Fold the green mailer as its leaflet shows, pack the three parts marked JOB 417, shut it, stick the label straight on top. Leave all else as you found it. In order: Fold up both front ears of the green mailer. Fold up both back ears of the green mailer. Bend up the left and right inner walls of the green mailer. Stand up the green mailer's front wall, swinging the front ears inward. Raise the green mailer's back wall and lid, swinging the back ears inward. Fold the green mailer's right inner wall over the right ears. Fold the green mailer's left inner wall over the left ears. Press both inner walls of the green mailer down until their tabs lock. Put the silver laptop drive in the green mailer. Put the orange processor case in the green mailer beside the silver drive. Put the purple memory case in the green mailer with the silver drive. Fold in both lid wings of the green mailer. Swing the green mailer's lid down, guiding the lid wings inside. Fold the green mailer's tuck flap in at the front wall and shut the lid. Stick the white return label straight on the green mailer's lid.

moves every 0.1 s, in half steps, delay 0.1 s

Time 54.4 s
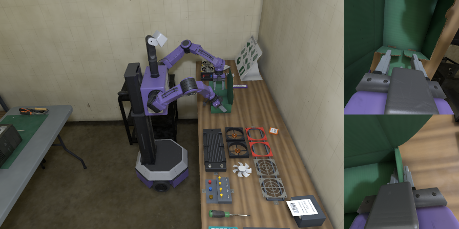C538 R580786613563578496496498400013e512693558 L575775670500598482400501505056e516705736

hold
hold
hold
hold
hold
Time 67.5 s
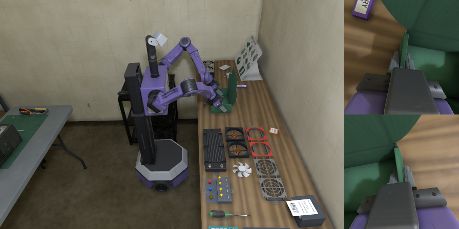C538 R580787614561579499498501400017e512694557 L582786670562579497497499400017e514698732

hold
R504508495492500491500 L503508505508498494500
R504496493487500491500 L504496508515498492500
R505490488478500492500 L504490511521500491500
R503490487478502492500 L504488514523500491500
R503500490482502493500 L502500510
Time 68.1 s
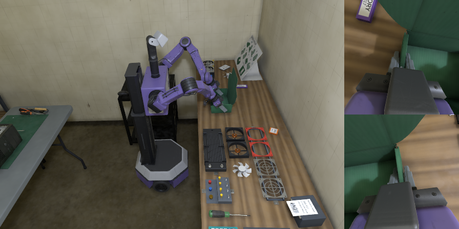C538 R580785613562578493498492400018e512692560 L582785671563578504497508400017e513695729

R502514494 L502514507
R502524494 L503524505
R502530494 L503530505
R502532494500500497500 L502532504500498497500e513518500
R501534496 L502534504
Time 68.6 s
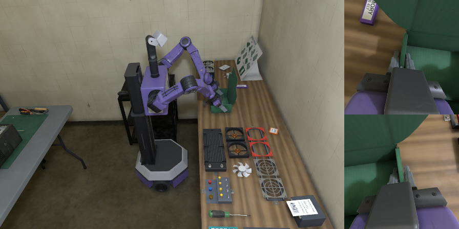C538 R581786613563577491498489401018e513691562 L582786671564577506497511401018e515695727

hold
R502532494
hold
R504528495498500496500
R504528495
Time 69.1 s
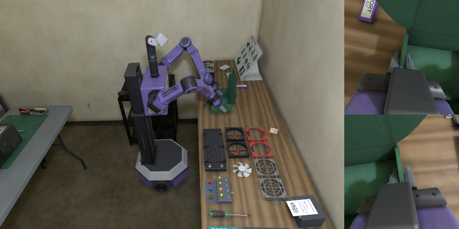C538 R580786613562578491498490401018e513692562 L582786671562578506497510401017e515696728

hold
hold
L505526504501500493500
hold
R504524495501500493513 L505524504500500494513
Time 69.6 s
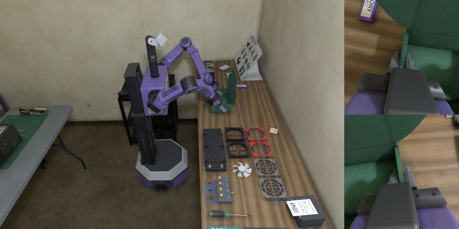C538 R580787613562578491498490401018e513692562 L582787671562578506497510401017e515696728

R506506500509500492500e500508482 L504506501491500492500
R505486504519500493500 L504486495481500494500
R505480507518500491500 L505480494481500492500
R505482504
L503488497
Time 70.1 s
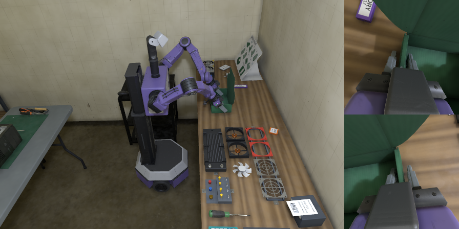C538 R581784614563578497497499400031e511692557 L582785670563578499497501400030e512696732

hold
R500500500501500498500
hold
hold
hold
hold
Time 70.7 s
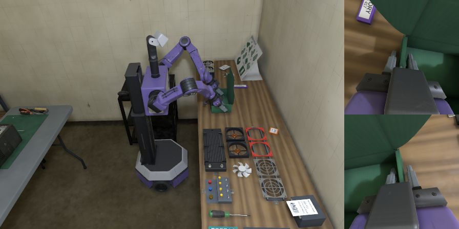C538 R581784614564577498497500400031e511692557 L582784670564577498497500400030e512696732

hold
R501504498 L500504500
hold
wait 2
R498454499 L500458500499498502500
R494410495500502503500e458464475 L499418504498494506500e464468514
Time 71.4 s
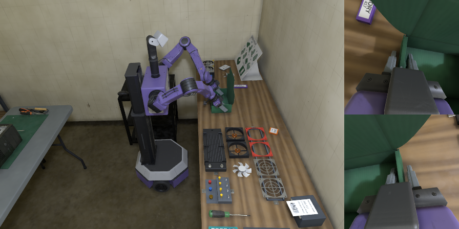C538 R581783614564577498497500400031e511691557 L582783670564577498498500400030e512696732

R474386472502506507500 L497392529497490510500e445464534
R447402442502512513500 L491402560496486515500e439478553
R429440411506516518500 L491436594494484516500e438498570
R430472394505520522503 L491468618494482519500e440518577
R469494385505520525500 L490492633493480520500e441532579
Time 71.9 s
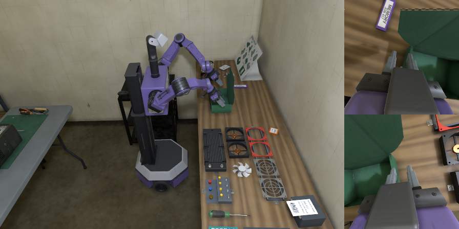C538 R571765602557582496490502401034e496684543 L581766683557582501507497400030e500692743

R519502385506522526510 L490500636493478523500e445540574
R568504392505522525500 L489504637493478523500e447542568
R597506401505522525509 L489506637493478523511e450544559
R610504407505520522500 L487504639495478522500e452544554
R612502411506518521510 L486504640495478522510
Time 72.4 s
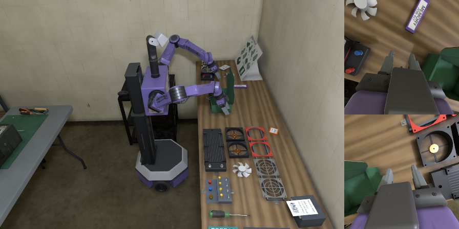C538 R583766580541591492474503403053e497692535 L579766711543590504522494403041e489701758

R612500411504518519500 L487502639495478522500
R615500411504518519510e571552540 L487504639495478522509
R616502412504518519500e581562553 L487504639495478522500
R612506414504518519500e589578568 L487506639495478522510
R595526428503518518500e586586578 L488504629495478522500
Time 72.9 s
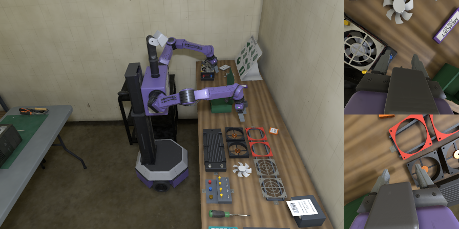C538 R606766562525596492462502408073e512703544 L577766739529596504537493407071e482709764

R573548444503518518500 L489504622496480520500
R548554465503514515500 L489502619494480519510
R527538481501510508500 L489502624494480519500e511506499
L487502630493480520508e521502494
L486500635495480522500e534498487
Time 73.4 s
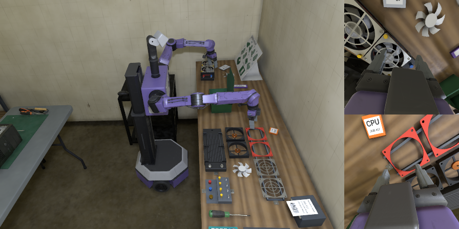C538 R616773554515599492454500411073e524718557 L575767764514599503551495414089e483711765

L486500635495478522500e545498481
L488500634495478522500
L491500610496482517500
L494500569
hold
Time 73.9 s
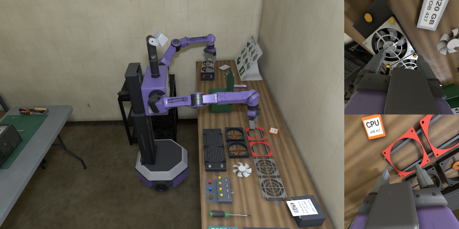C538 R617773554515598491453499412073e524718557 L572767789500600499562499422089e493711760

hold
hold
L500500500
hold
hold
R498498499 L500498500
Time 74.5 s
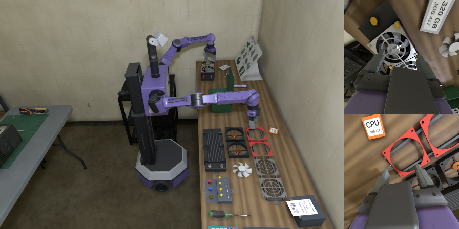C538 R616773554515598491453500412073e524718557 L572767790500600500562500422089e494711760

hold
L500498500
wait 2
B504500500
B516500499
B532500499
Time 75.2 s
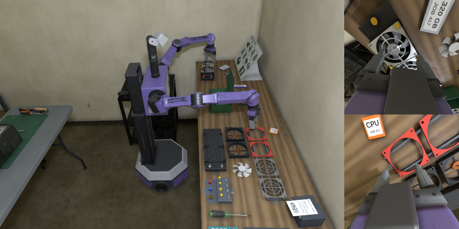C538 R617773554515598491453500412073e526718557 L573766790500600500562500422089e496711760

B546500499
B555500499
B558500499
B553500499
B542500500
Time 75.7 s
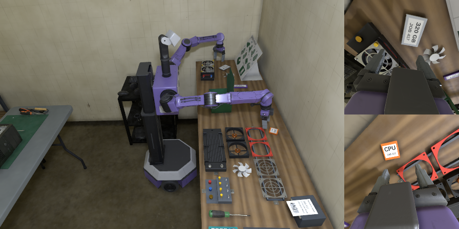C538 R642774552515598491453499412073e552718556 L599767788500600500562500422089e523711759

B527500500
hold
hold
hold
hold
